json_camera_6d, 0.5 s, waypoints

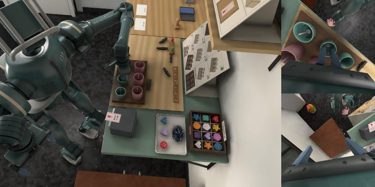R -328 202 704, -4 54 84, 48 -73 49, 110. L -98 -94 1190, -4 54 84, -36 -79 49, 16. Base. Camera 1031, 4 -54 -84
{"right": {"position": [-0.328, 0.202, 0.704], "rotation": [-0.878, -0.422, 0.227, 0.477, -0.730, 0.489], "gripper": 0.110}, "left": {"position": [-0.098, -0.094, 1.190], "rotation": [-0.932, 0.281, -0.227, -0.359, -0.795, 0.490], "gripper": 0.016}, "base": [0.000, 0.000, 0.000]}

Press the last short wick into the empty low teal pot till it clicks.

{"right": {"position": [-0.328, 0.202, 0.704], "rotation": [-0.878, -0.422, 0.227, 0.477, -0.730, 0.489], "gripper": 0.110}, "left": {"position": [-0.065, -0.116, 1.150], "rotation": [-0.933, 0.281, -0.226, -0.359, -0.795, 0.489], "gripper": 0.019}, "base": [0.000, 0.000, 0.000]}
